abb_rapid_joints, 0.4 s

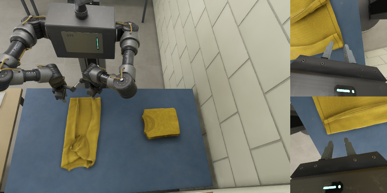R joints 104 13 -121 140 -61 -17 120, 342 -138 883, 7 5 -100, 100 -1 7, 36. L joints 96 -1 -112 133 -69 -14 98, 311 50 865, 3 -5 -100, -84 54 -5, 34. Torso joints 724. Base. Camera 926 159 2075, -44 17 -88, 7 99 15
T_ROB_R: MoveAbsJ [103.5,13.5,-121.0,140.3,-61.0,-16.7,120.3], vmax, fine, tool0;
T_ROB_R: g_MoveTo 36.0;
T_ROB_L: MoveAbsJ [95.6,-0.9,-112.2,133.2,-68.7,-14.0,98.4], vmax, fine, tool0;
T_ROB_L: g_MoveTo 33.7;
Set_torso [723.8];
Set_base [0.0,0.0,0.0];

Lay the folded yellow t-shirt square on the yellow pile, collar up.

T_ROB_R: MoveAbsJ [99.2,6.8,-122.1,139.8,-61.9,-21.7,126.4], vmax, fine, tool0;
T_ROB_L: MoveAbsJ [94.5,-1.4,-114.8,134.3,-68.5,-18.0,117.4], vmax, fine, tool0;
T_ROB_L: g_MoveTo 36.7;
